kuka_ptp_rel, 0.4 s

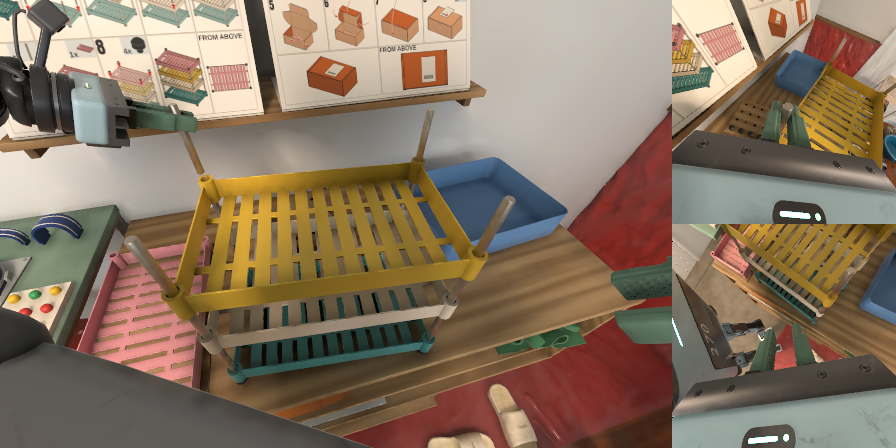R joints 99 48 -29 138 -65 96 20, 297 -147 458, 15 55 -82, 96 -27 0, 24. L joints 30 114 -11 122 -23 19 -52, 484 334 433, 69 -58 -42, -64 -76 0, 10. Torso joints 455. Base. Head 15 46. Camera 162 20 622, 67 18 -72, 26 -97 0

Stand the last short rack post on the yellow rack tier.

R: PTP_REL {A1 -0.09, A2 0.14, A3 0.13, A4 0.05, A5 0.09, A6 -0.02, A7 -0.08}
L: PTP_REL {A1 -0.78, A2 -0.16, A3 0.13, A4 0.62, A5 -0.35, A6 -1.06, A7 -0.08}
L: GRIP(0.0)
